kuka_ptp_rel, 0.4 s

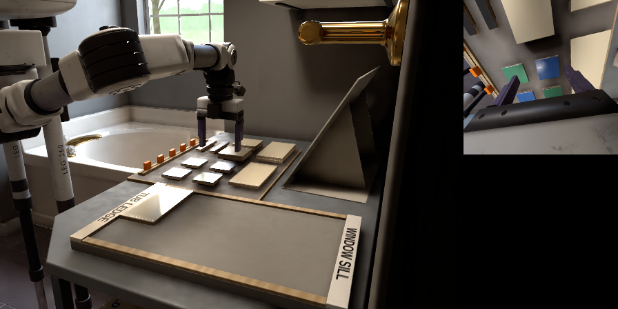R joints 1 109 -87 106 -69 87 3, 510 385 77, -2 -1 -100, 98 22 -2, 91. Torso joints 534. Base. Camera 1070 -339 339, -56 77 -30, 81 58 0

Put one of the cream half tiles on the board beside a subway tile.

PTP_REL {A1 -13.39, A2 -1.06, A3 -4.10, A4 -12.45, A5 -1.45, A6 0.49, A7 0.63}
GRIP(93.7)
